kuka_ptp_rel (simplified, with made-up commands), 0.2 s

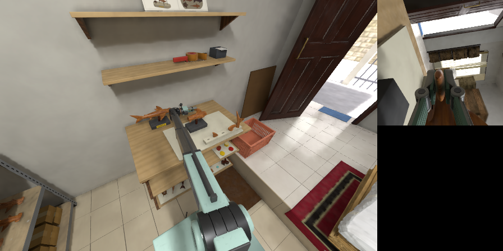R joints 13 78 236 236 -89 -86 -161, 904 -426 169, -16 -99 -4, -12 -2 99, 11. Torso joints 680. Base. Camera 29 130 877, 65 -36 -67, -48 -88 0

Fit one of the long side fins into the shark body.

PTP_REL {A1 -0.30, A2 -0.81, A3 2.9, A4 2.9, A5 -0.07, A6 -1.97, A7 -2.58}
GRIP(0.0)
